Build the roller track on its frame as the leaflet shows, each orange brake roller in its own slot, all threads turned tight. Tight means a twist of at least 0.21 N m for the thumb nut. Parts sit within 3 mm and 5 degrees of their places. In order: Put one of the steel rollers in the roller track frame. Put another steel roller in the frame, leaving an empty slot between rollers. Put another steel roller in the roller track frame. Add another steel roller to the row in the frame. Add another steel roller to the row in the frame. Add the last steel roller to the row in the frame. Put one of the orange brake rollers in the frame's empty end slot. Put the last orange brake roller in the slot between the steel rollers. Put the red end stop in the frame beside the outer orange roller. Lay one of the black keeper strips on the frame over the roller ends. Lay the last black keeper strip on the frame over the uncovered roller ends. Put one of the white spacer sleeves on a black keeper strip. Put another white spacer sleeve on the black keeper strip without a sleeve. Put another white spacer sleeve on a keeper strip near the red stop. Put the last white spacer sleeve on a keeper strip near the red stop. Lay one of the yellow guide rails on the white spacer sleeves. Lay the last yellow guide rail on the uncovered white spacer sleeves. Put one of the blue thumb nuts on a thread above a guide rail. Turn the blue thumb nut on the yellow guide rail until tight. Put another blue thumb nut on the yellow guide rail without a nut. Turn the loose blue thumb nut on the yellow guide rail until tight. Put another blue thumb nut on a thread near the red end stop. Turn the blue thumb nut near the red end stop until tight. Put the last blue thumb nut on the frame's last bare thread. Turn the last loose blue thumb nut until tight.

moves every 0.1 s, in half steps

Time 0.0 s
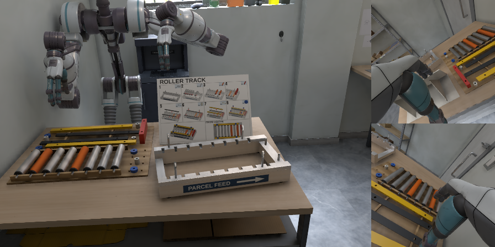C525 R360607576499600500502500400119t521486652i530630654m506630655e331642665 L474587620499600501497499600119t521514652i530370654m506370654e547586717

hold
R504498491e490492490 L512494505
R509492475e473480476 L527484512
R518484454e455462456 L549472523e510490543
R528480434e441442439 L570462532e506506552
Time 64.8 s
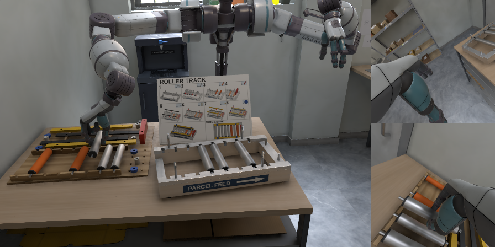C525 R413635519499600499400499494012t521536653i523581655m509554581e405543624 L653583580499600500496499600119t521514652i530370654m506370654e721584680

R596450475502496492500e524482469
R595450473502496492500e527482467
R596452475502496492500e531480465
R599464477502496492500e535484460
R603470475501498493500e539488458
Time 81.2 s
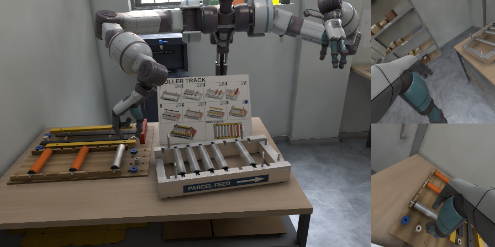C525 R442630517501600499400501493023t521527653i522589654m509554592e414540613 L653583580499600500496500600119t521514652i530370654m506370654e721584680

R427562533500504512500e477522524
R437566530501504511500e483526519
R461558517e493524508
R485546506499502503500e503516496
R498528501
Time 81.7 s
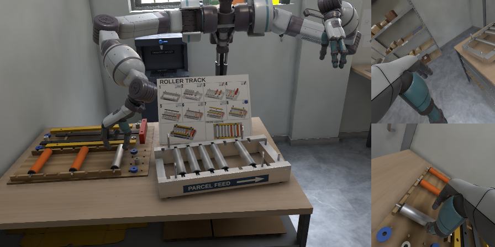C525 R429646523495600500400495496023t521527653i522589654m509554592e410546617 L653583580499600500496500600119t521514652i530370654m506370654e721584680

R500510500
hold
hold
hold
hold
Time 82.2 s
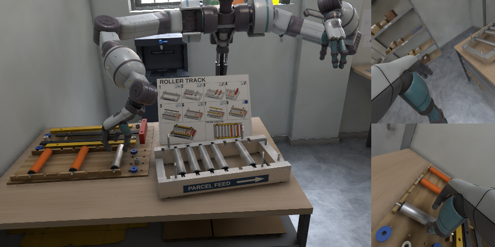C525 R429647523494600500400494496023t521527653i522589654m509554592e411546616 L653583580499600501496499600119t521514652i530370654m506370654e721584680

R502512499500498500500
R502526499
R502532499
R499528498
R500524500498500501500
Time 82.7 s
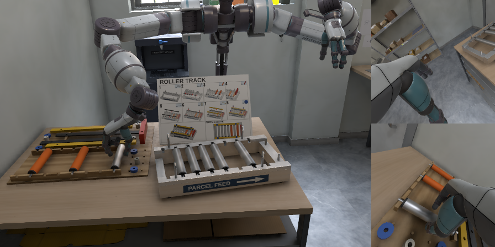C525 R429653523494600500400494495023t521527653i522589654m509554592e412549615 L653583580499600501496499600119t521514652i530370654m506370654e721584680

R500520500
R500514500
hold
R500500500
Rt500502500i500499500
Rt500505500i500496500
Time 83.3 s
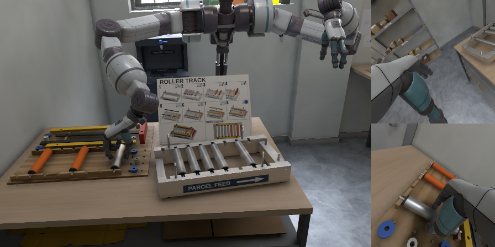C525 R429656523494600499400494495023t521528653i522589654m509554592e412550615 L653583580499600501496499600119t521514652i530370654m506370654e721584680

hold
Rt500505500i501496500
Rt500504500i501496500
Rt500504500
Rt500499500i500496500
